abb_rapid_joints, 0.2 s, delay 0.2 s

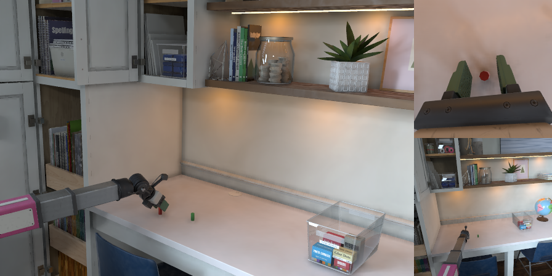R joints -75 95 110 155 14 -51 -20, 150 904 42, -1 71 -71, 100 1 0, 42. Camera 1510 -387 769, -63 74 -22, 76 65 2
MoveAbsJ [-74.7,94.5,109.7,154.6,14.4,-51.4,-20.1], vmax, fine, tool0;
g_MoveTo 42.3;

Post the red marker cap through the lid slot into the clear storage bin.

MoveAbsJ [-74.7,94.4,109.4,154.3,14.6,-51.0,-20.2], vmax, fine, tool0;
g_MoveTo 37.3;
